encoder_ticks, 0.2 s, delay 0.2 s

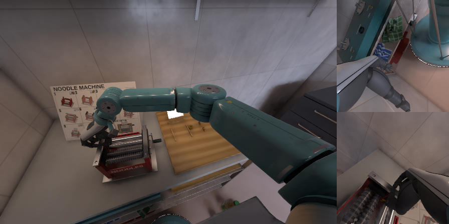R joints 88 -1 -87 77 86 -56 -6, 448 157 954, -3 -2 -100, 13 99 -3, 4, tips 18 35 106, 18 64 107, 7 44 63. L joints -55 20 0 110 0 -35 1, 25 336 610, -38 27 -89, -88 21 43, 96, tips 15 12 123, 21 -106 124, 4 -106 125. Torso joints 299. Base. Head -17 43. Camera 150 -25 1359, 69 -22 -69, -30 -95 0
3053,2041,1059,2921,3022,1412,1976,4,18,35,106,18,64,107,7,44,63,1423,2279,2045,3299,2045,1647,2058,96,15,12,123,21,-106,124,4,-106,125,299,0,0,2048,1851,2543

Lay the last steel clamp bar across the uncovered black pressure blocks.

3032,2063,1068,2943,3011,1447,1970,0,18,42,102,19,56,103,7,44,63,1423,2279,2045,3299,2045,1647,2058,96,15,12,123,21,-106,124,4,-106,125,299,0,0,2048,1851,2543
